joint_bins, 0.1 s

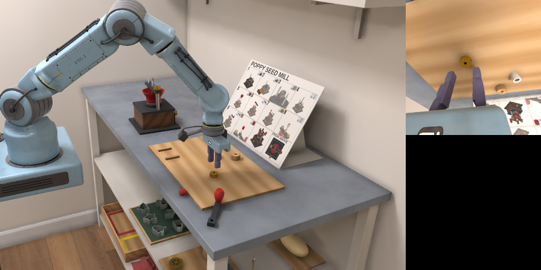R joints 39 48 18 96 -33 47 -23, 550 -250 66, 0 0 -100, 0 100 0, 33. Torso joints 585. Camera 16 -1249 644, 41 82 -40, 90 -44 2

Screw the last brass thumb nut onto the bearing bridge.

128 128 128 128 128 128 128 118 128
